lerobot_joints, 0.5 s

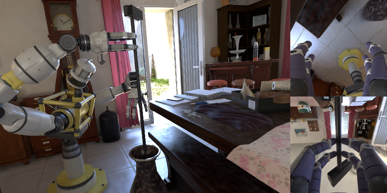R joints 26 118 25 99 -50 32 91, 720 -534 822, 92 40 -2, -40 92 1, 14, tips 30 -19 234, 29 21 235, -29 22 235, -29 -18 233. L joints 116 10 -76 86 -76 107 -37, 675 -25 255, 0 0 -100, -46 -89 0, 202, tips 29 117 235, 29 -117 235, -29 -117 235, -29 117 235. Torso joints 178. Camera 781 -1579 706, -2 98 -19, 100 0 -9
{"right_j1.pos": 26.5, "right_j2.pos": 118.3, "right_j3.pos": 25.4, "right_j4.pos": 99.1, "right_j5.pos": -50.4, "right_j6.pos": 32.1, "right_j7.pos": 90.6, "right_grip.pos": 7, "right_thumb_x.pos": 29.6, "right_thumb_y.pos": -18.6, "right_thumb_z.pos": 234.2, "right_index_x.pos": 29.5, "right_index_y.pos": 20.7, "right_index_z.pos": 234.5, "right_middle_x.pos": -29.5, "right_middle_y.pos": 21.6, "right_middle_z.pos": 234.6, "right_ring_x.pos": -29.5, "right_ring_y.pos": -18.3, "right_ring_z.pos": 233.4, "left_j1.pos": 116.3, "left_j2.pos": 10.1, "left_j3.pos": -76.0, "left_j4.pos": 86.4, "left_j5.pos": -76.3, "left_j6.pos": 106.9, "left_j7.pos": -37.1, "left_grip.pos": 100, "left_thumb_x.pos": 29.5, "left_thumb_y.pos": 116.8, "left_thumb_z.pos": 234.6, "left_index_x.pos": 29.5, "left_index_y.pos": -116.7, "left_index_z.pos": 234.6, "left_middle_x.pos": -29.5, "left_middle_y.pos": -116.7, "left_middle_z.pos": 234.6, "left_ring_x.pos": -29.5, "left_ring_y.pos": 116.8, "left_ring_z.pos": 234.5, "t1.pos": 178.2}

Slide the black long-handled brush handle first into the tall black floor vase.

{"right_j1.pos": 27.3, "right_j2.pos": 103.4, "right_j3.pos": 23.3, "right_j4.pos": 106.6, "right_j5.pos": -49.8, "right_j6.pos": 33.8, "right_j7.pos": 79.1, "right_grip.pos": 0, "right_thumb_x.pos": 29.5, "right_thumb_y.pos": 9.7, "right_thumb_z.pos": 220.5, "right_index_x.pos": 29.5, "right_index_y.pos": -19.7, "right_index_z.pos": 214.5, "right_middle_x.pos": -29.5, "right_middle_y.pos": -19.9, "right_middle_z.pos": 213.7, "right_ring_x.pos": -29.5, "right_ring_y.pos": 19.3, "right_ring_z.pos": 214.1, "left_j1.pos": 116.2, "left_j2.pos": 10.1, "left_j3.pos": -76.0, "left_j4.pos": 86.3, "left_j5.pos": -76.3, "left_j6.pos": 106.9, "left_j7.pos": -37.1, "left_grip.pos": 100, "left_thumb_x.pos": 29.5, "left_thumb_y.pos": 116.8, "left_thumb_z.pos": 234.6, "left_index_x.pos": 29.5, "left_index_y.pos": -116.7, "left_index_z.pos": 234.6, "left_middle_x.pos": -29.5, "left_middle_y.pos": -116.7, "left_middle_z.pos": 234.6, "left_ring_x.pos": -29.5, "left_ring_y.pos": 116.8, "left_ring_z.pos": 234.6, "t1.pos": 178.2}
